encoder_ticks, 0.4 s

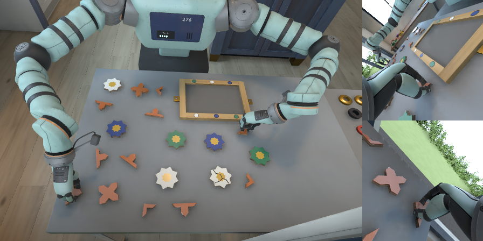R joints 73 59 -51 83 78 -77 63, 676 -267 872, 0 0 -100, 100 -1 0, 6, tips 13 27 104, 13 54 105, 5 37 56. L joints 57 79 -42 107 141 -83 -38, 460 250 875, 0 0 -100, 9 100 0, 0, tips 13 -32 104, 14 -50 105, 5 -37 56. Torso joints 167. Base. Camera 843 -25 1482, -56 7 -83, 1 100 7
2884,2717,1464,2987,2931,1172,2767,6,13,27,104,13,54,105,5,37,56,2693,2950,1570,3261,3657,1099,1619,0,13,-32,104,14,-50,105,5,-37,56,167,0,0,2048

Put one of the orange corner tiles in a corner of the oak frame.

2884,2718,1464,2989,2931,1171,2768,0,14,36,102,14,45,102,5,37,54,2720,3014,1583,3343,3671,1098,1698,0,14,-41,101,15,-41,102,5,-37,54,167,0,0,2048
